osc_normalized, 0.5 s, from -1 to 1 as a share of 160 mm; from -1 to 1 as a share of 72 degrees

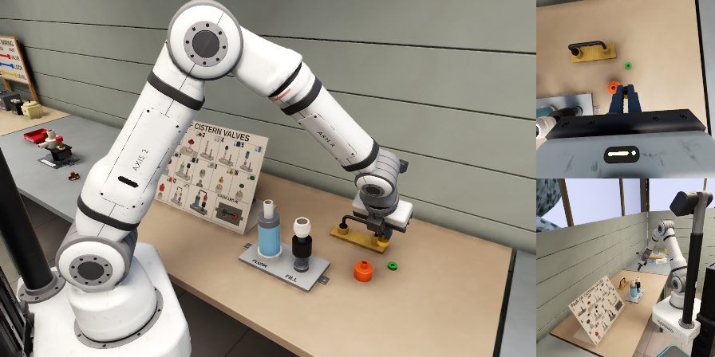R 630 -115 166, 42 21 -88, 44 -90 0, 7. Base. Camera 97 -591 679, 40 78 -48, 88 -46 -3

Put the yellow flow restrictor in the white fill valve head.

[-0.468, 0.484, 0.279, -0.001, -0.002, 0.076, 0.86, 0.000, 0.000, 0.000]
